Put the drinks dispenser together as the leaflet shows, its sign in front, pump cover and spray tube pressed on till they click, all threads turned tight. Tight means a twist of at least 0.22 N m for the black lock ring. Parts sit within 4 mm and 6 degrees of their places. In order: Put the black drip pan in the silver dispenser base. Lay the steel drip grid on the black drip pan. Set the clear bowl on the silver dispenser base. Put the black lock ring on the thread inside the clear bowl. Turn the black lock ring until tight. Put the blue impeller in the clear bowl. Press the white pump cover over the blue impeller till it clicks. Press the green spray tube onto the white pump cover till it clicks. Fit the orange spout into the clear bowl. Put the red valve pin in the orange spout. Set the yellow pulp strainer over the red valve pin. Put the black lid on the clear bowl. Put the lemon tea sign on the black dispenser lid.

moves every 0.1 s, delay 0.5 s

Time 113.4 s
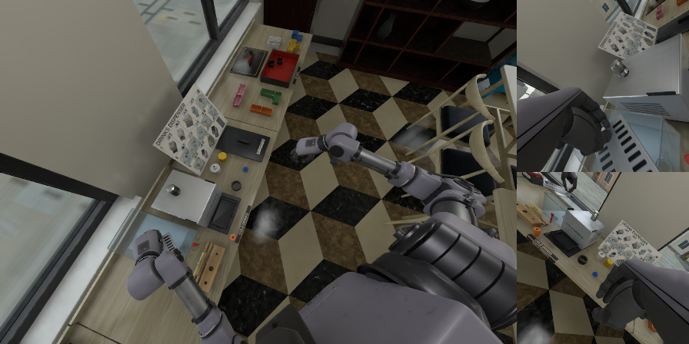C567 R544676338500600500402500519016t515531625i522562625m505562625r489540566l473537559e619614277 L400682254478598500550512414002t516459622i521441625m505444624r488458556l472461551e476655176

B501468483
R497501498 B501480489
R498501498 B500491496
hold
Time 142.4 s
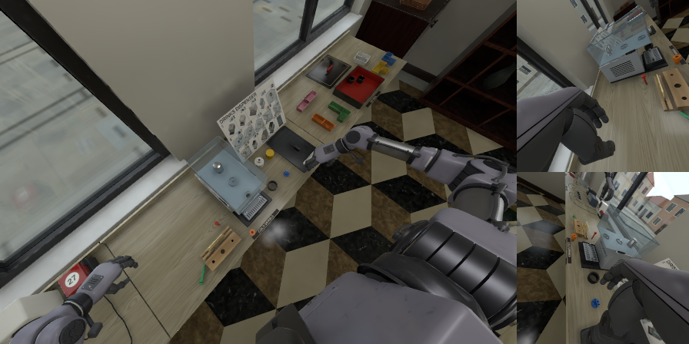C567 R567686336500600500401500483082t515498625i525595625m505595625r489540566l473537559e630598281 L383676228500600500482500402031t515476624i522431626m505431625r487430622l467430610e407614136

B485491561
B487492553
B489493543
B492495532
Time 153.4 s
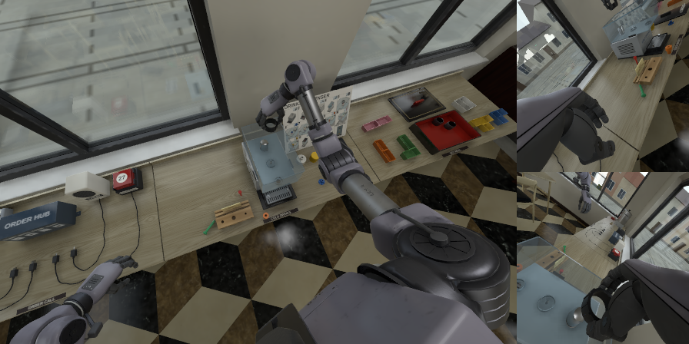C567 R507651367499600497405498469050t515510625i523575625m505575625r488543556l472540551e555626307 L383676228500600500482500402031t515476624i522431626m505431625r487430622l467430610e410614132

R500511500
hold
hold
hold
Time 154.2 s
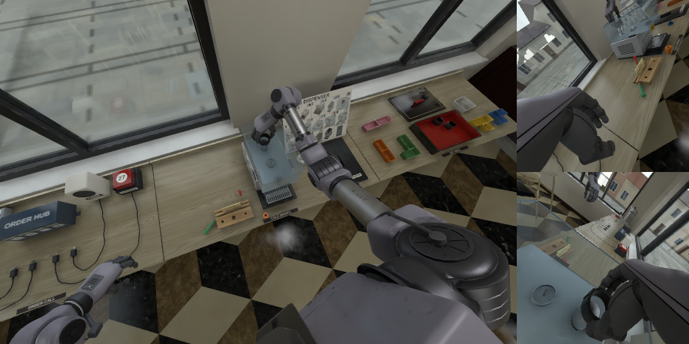C567 R503675367499600498406499467050t516510625i523575626m505575625r488543556l472540551e550630303 L383676228500600500482500402031t515476624i522431626m505431625r487430622l467430610e410614132

R500519500500493500500
R502519500500493499500
R501517501500494499500
R501514500500495500500
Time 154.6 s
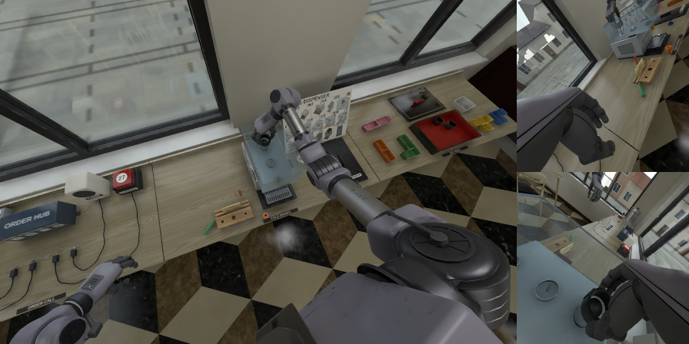C567 R503678368500600498407499463050t516510625i523575626m505575625r488543556l472540551e549629304 L383676228500600500482500402031t515476624i522431626m505431625r487430622l467430610e410614132

R502507500
hold
hold
R501501501t500523497
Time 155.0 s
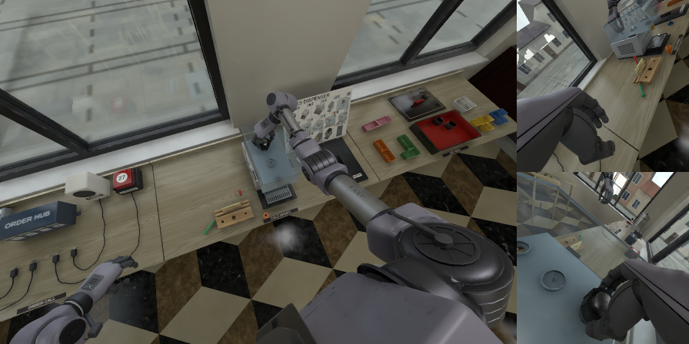C567 R503686367500600498411499454050t516510625i523575626m505575625r488543556l472540551e544625306 L383676228500600500482500402031t515476624i522431626m505431625r487430622l467430610e410614132

R501502501501500499500
R502502500
R502503500
R502503501
R503502502
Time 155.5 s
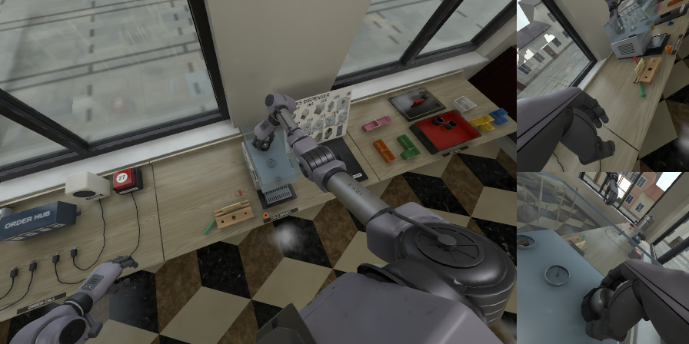C567 R503689367500600498413499451050t516510625i523575626m505575625r488543556l472540551e542622308 L383676228500600500482500402031t515476624i522431626m505431625r487430622l467430610e410614132

R501500501
hold
hold
Rt503522497
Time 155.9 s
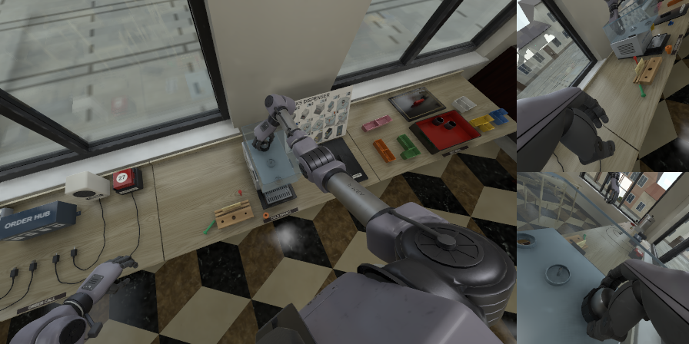C567 R503690367501600498413500451050t514510625i523575626m505575625r488543556l472540551e541623308 L383676228500600500482500402031t515476624i522431626m505431625r487430622l467430610e410614132

R502500501
hold
R502500501500503500500t502524497i499486497
R502500502500510500500
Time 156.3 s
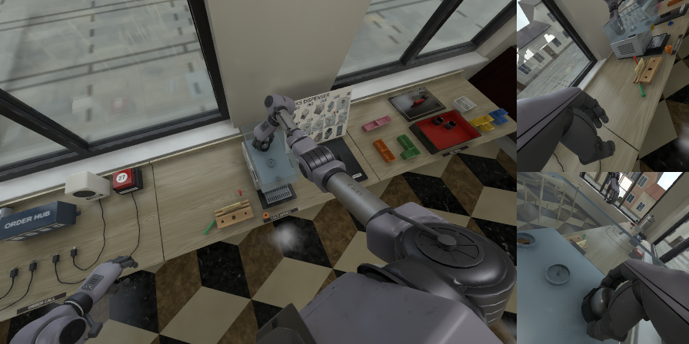C567 R503690367501600498413500451050t515510624i523575626m505575625r488543556l472540551e541622308 L383676228500600500482500402031t515476624i522431626m505431625r487430622l467430610e410614132

R503500502500521499500
R503500503500537499500
R502500503500549500500
R503500502501553500500
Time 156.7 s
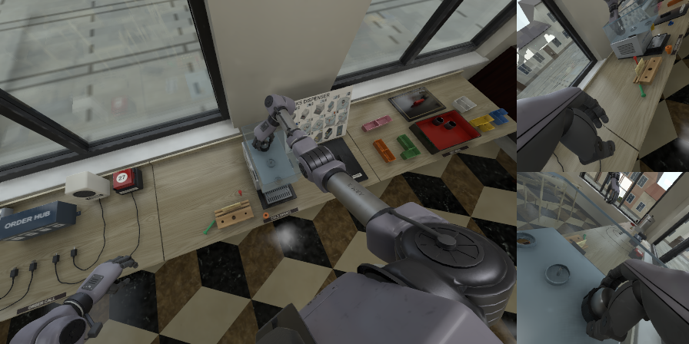C567 R503690367501600498413500451050t515510625i523575626m505575625r488543556l472540551e541622308 L383676228500600500482500402031t515476624i522431626m505431625r487430622l467430610e410614132

R503500502501556500500
R503500502501555500500
R503500503501555500500
R503500502501556500500
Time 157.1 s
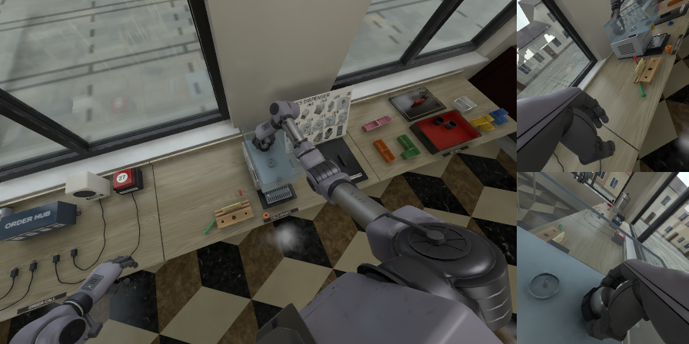C567 R503690368501600498401500488050t516511625i523576626m505576625r488543556l472540551e549632301 L383676228500600500482500402031t515476624i522431626m505431625r487430622l467430610e410614132

R504500502501556500500
R504500502501554500500t499524496
R504500502501555499500
R504500501500555499500
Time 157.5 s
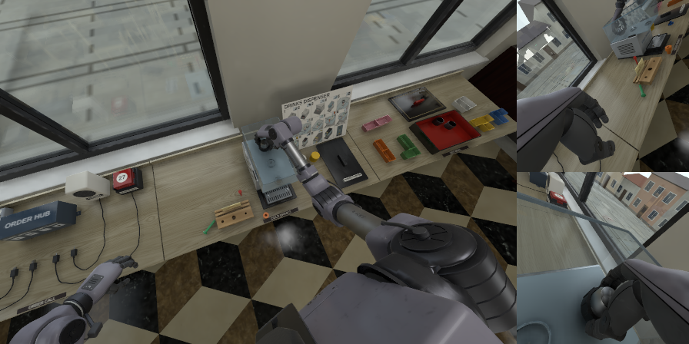C567 R504690368499600498422501563050t517511625i523576626m505575625r488543556l472540551e555645283 L383676228500600500482500402031t515476624i522431626m505431625r487430622l467430610e410614132

R504500501500555499500
R504500500500555499500
R503500500500555499500t499527496i499489498m500491498
R503500499500555499500
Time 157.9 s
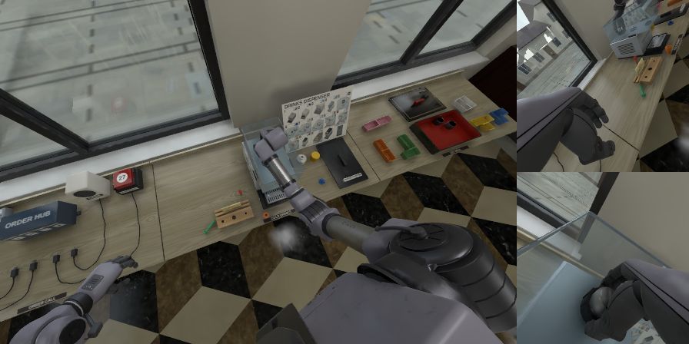C567 R504690368497600499492500600050t517509625i523575625m505574625r488543556l472540551e544649271 L383676228500600500482500402031t515476624i522431626m505431625r487430622l467430610e410614132

R503499499500550498500
R503499499500538498500t503527497i499490498
R503499499500524499500
R503499500500512500500
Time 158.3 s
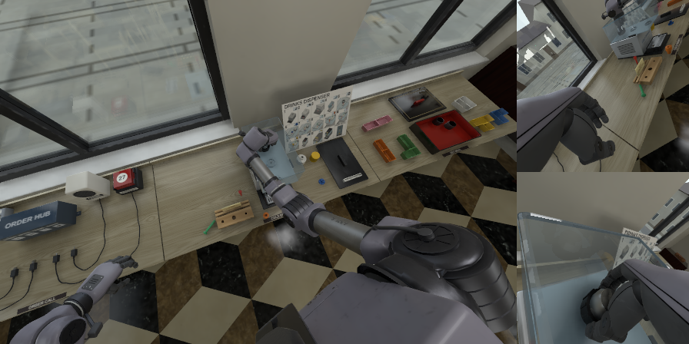C567 R505690368497600501566501575050t515508624i523573625m505573625r488543556l472540551e529643275 L383676228500600500482500402031t515476624i522431626m505431625r487430622l467430610e410614132

hold
Rt504527497
hold
Rt502516499i500494499m500494499
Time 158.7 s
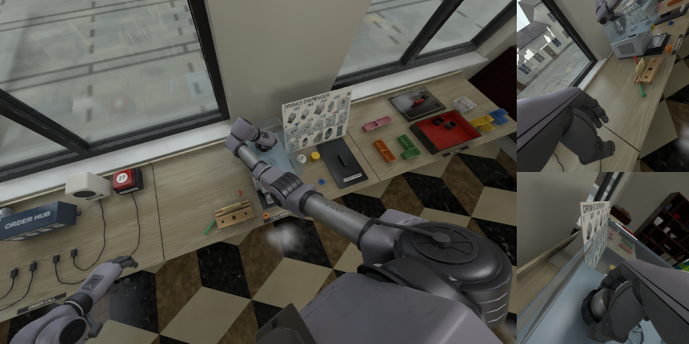C567 R505690368500600502598500522050t513508624i523573625m505573625r488543556l472540551e518630289 L383676228500600500482500402031t515476624i522431626m505431625r487430622l467430610e410614132

R502499501t500503500i500499500m500499500
R501499501t499500500i500501500m500501500
Rt499500500
Rt500501500i500501500m500501500
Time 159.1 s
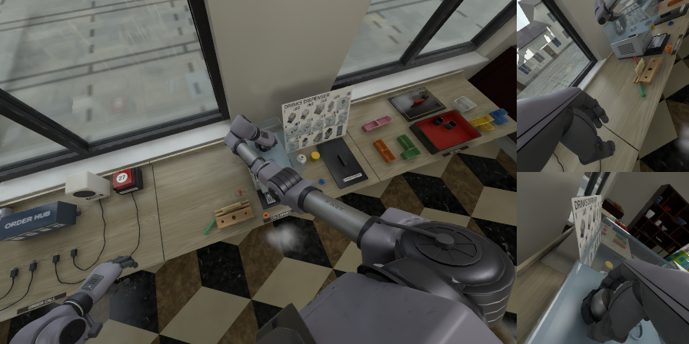C567 R505690368500600502599500516050t514508624i523573625m505573625r488543556l472540551e517626292 L383676228500600500482500402031t515476624i522431626m505431625r487430622l467430610e410614132

Rt501500500i500502500m500502500
R500498500500499500500t500497500i500504500m500504500
R499493500499496500500t501495500i501511500m500510500r500498504l500499503
R498489500498487500500t501495500i501511500m500511500r500497506l500499504
R498489500498470500500t501499500r500497507l500499504
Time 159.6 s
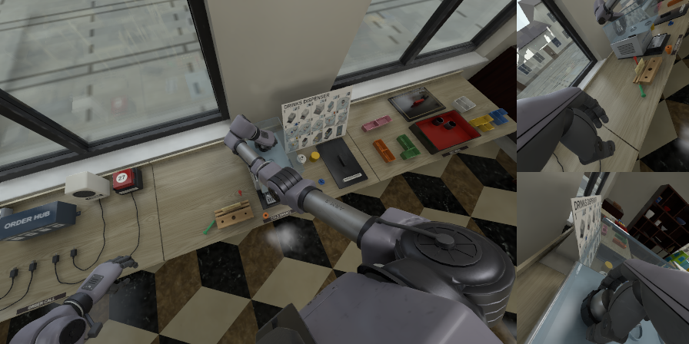C567 R505690368500600502599500516054t513505624i523574625m505574626r488543556l472540551e517626292 L383676228500600500482500402031t515476624i522431626m505431625r487430622l467430610e410614132

R499493499499454500500t501502500r500499505l500499505
R500497498500445500500t501504500r500500504
R501499499501441500500t500504500i500501500l500499503
R501500500501441500500t500504500l500499502
R501500501501442501500
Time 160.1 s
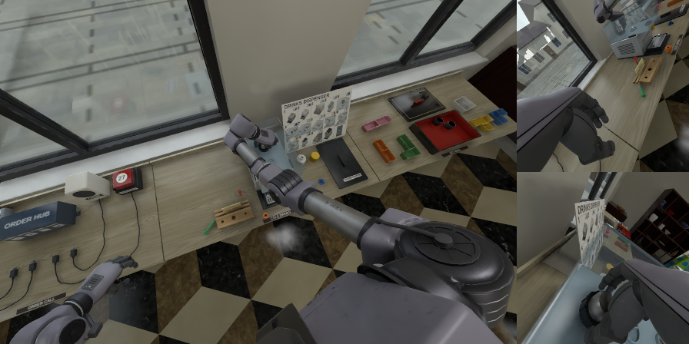C567 R505687368500600501597500524068t514501624i524584625m505584626r488541559l473539553e518629290 L383676228500600500482500402031t515476624i522431626m505431625r487430622l467430610e410614132

R500499501500441501500
R500499501500441501500
R499500500500441501500
R499499500500440501500
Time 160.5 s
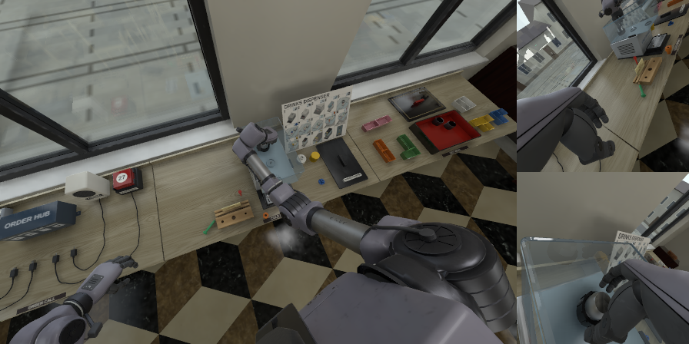C567 R504685368500600499553501585068t515504624i524587625m505587626r489540565l473538558e529643274 L383676228500600500482500402031t515476624i522431626m505431625r487430622l467430610e410614132

R500499500500440501500
R500499501499442502500
R500500501499441502500
R500500501499443501500
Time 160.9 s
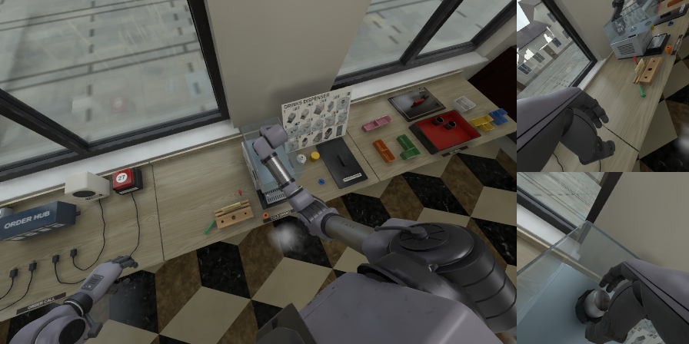C567 R505685368501600499470501596066t515506624i524587625m505587626r489540566l473537559e545649272 L383676228500600500482500402031t515476624i522431626m505431625r487430622l467430610e410614132

R499501501499447501500
R499503501499452501500
R499507499499468500500
R499510499499487500500
